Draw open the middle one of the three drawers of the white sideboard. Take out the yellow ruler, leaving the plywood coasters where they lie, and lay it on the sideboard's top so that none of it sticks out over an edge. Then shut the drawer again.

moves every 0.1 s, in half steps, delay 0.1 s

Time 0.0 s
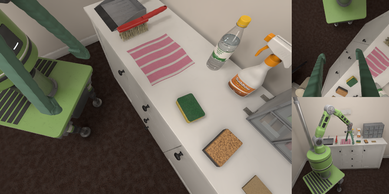C565 R449571292500600500519500598140e383425322

hold
R500506500
R500518500e500518500
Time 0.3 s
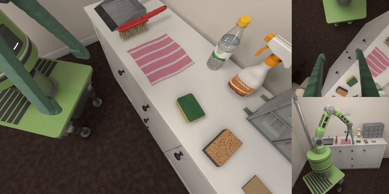C565 R449572292500600500519500598140e383425322

R500530500e498532501
R500532500e498536501
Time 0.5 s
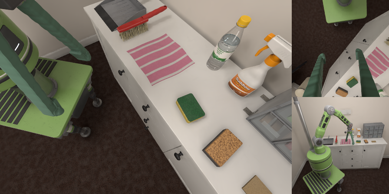C565 R449574292500600500519500598140e383426322

R500520500e498522501
hold
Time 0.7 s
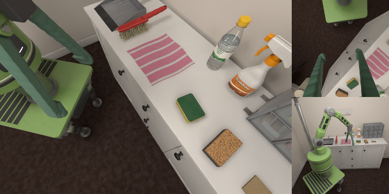C565 R449578292500600500519500598140e383431322

hold
hold
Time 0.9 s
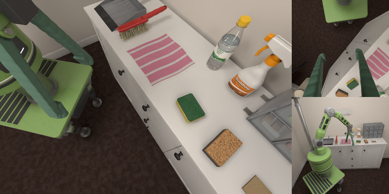C565 R449578292500600500519500598140e383432322

hold
hold
R506518500497498499500
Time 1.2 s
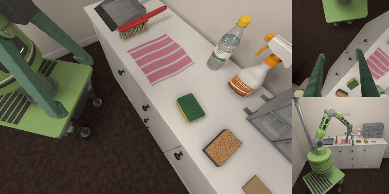C565 R449578292500600500519500598140e383431322

R512538498493494498493
R520564496491492497500
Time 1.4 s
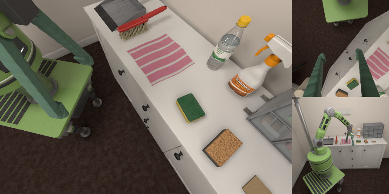C565 R449578292500600500519500598140e384432322

R526580496488488496487
R528594495487486494500
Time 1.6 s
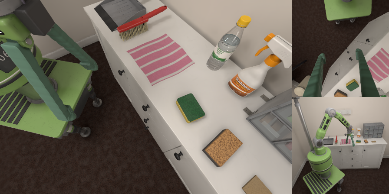C565 R451586291501600496516504599140e388435321

R530602494489484491483
R532604494490484489500
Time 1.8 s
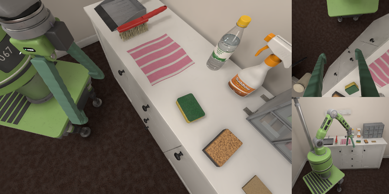C565 R454596291503600492511508599131e394440321

R532604494492484488492
R532602496494484487500
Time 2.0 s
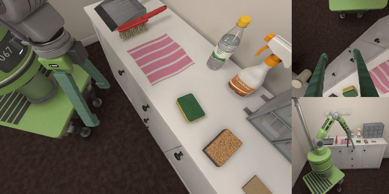C565 R458607290507599488505511599121e401446319

R533602497496482487492
R532604500499482485500
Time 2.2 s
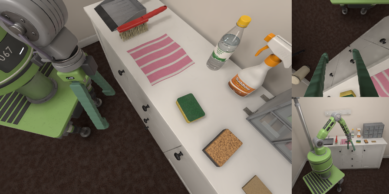C565 R461619289511598487500514599114e407453317

R530604501503482484492
R531602498505480484500
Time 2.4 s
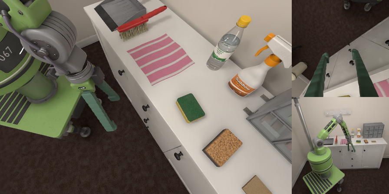C565 R464630290516598487494514599109e413462315

R532602500507480483491
R530604503509480484500
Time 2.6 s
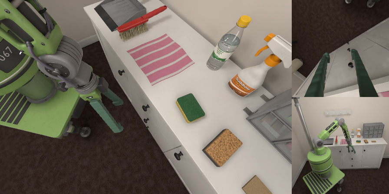C565 R467642290522597490487513598102e417471311

R531602504513478483491
R529602505515478480500
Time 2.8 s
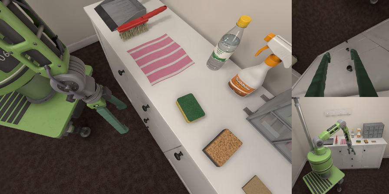C565 R470650290527596493482512598096e420482307

R527604506516478478490
R525604506516476478500
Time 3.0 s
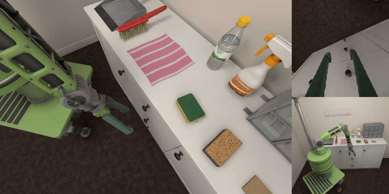C565 R473664291534594503473507596089e422494301

R523604505518476477489
R521602506517476475500
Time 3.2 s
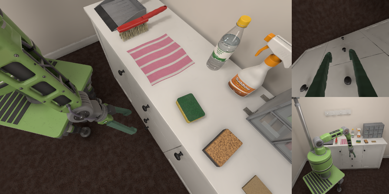C565 R476676292540591512465503594081e421507295

R516598505515478476491
R512586504512480479500
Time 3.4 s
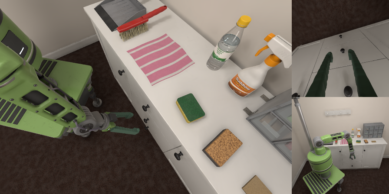C565 R478687294545586522456500590074e419523289

R510572505511484482497
R508550504506490485500
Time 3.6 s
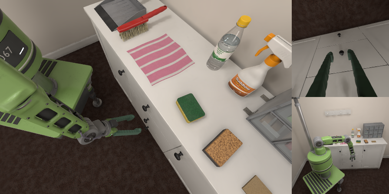C565 R479697294549582530449499586068e415537286

R504532501503494491500
R504514499
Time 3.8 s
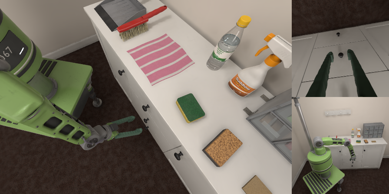C565 R480702295551579535446498584066e411547286

hold
hold
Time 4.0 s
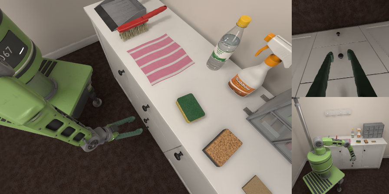C565 R480705295553577537444499583066e410551285

hold
R513510506499500498495
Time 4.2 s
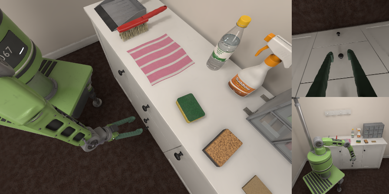C565 R480705295553577536444499583066e410551285

R527520516499500498487
R539530527
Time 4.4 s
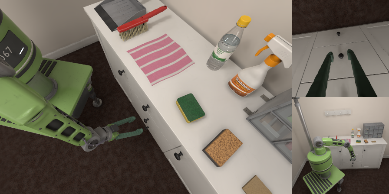C565 R481705296553576536444500583066e410552286

R546534529500500500482
R542530526
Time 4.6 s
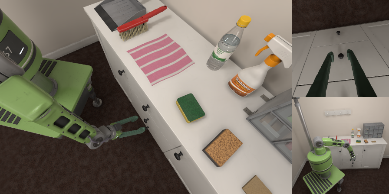C565 R485709299553576536444500583059e411556290

R534522520498500501493
R527516518
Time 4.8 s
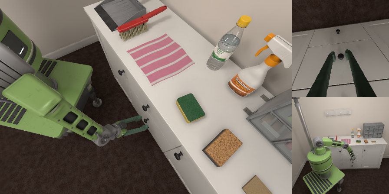C565 R489711301553577537444499583048e411562294

R523512513499502498500
R513508508
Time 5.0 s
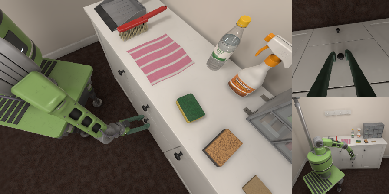C565 R493713303552577536443500582044e411565297

hold
hold
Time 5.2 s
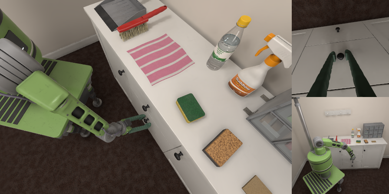C565 R495715305553577536444500583044e411567299

R500500500500500500474
hold
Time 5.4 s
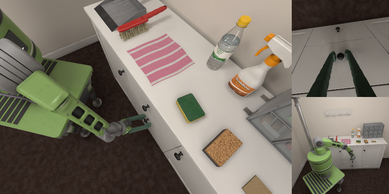C565 R495715305553577536444500583044e411567299

hold
hold
hold
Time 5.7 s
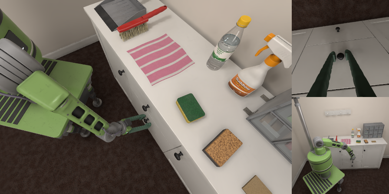C565 R495715305553577536444500583043e411567299

hold
hold
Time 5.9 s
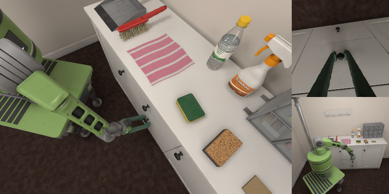C565 R495715305553577536444500583032e411567299

hold
hold
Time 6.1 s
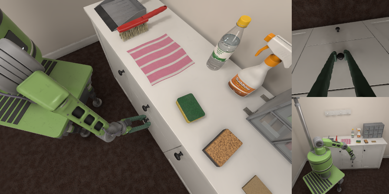C565 R495715305553577536444500583032e411567299

hold
hold
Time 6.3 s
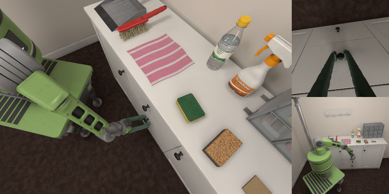C565 R495715305553577536444500583031e411567299

hold
R489500491
R477500480
R458500470
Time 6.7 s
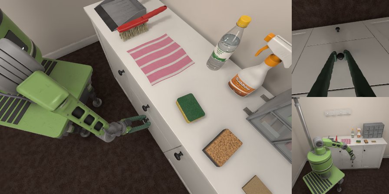C565 R494715305553577536444500583031e411566298

R447500461
R436500454
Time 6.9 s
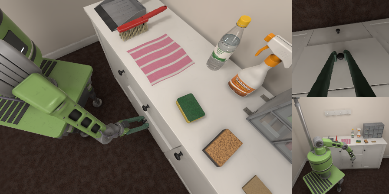C565 R491715302553577536444500583031e410565295

R431500451
R428500448
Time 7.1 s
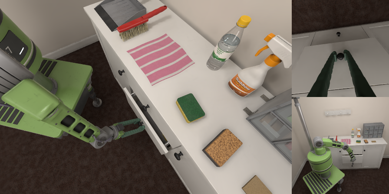C565 R484715297553576536444500583031e408563291

R428500448
R428500448
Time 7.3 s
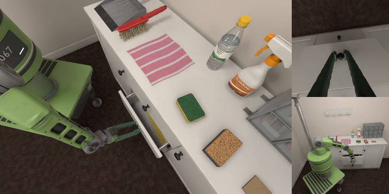C565 R476715292554576536444500583031e404562285

R430500448
R430500449
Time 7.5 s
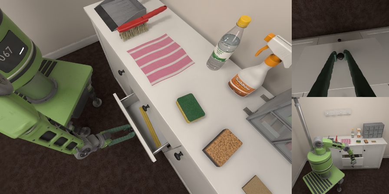C565 R470715288554576536444500583031e400561280

R430500448
R430500448
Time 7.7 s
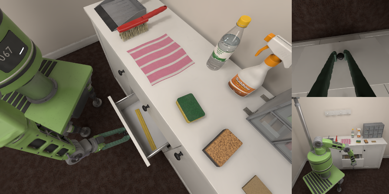C565 R463715283554576536444500583031e395560275

R432500449
R441500454
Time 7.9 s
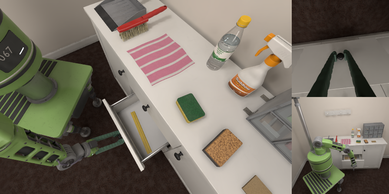C565 R455715278553576537444500583031e390560270

R449500460
R463500470
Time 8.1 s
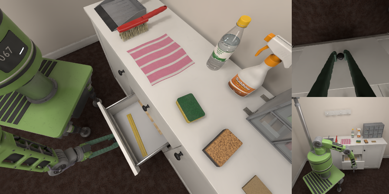C565 R446715272553576537444500583031e385560267

R474500479
R487500487
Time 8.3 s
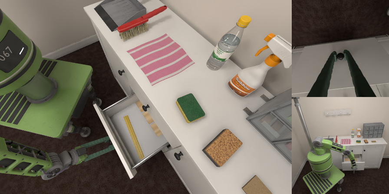C565 R442715269553576537444500583031e382560264

hold
hold
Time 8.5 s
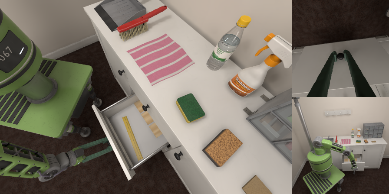C565 R440715268553576537444500583031e381560263

R500500500500500500500
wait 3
R500500500500500500512
